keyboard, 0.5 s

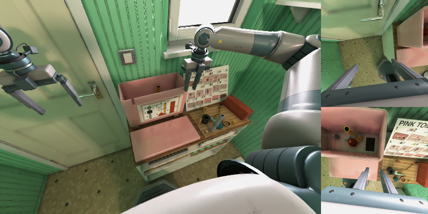R 169 386 489, -1 100 1, 96 0 28, 42. L -417 335 300, 0 100 0, 94 0 34, 128. Base. Head -20 48. Camera 1470, 0 75 67, 100 0 0

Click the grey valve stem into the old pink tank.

R> d113 f38 s64 e1
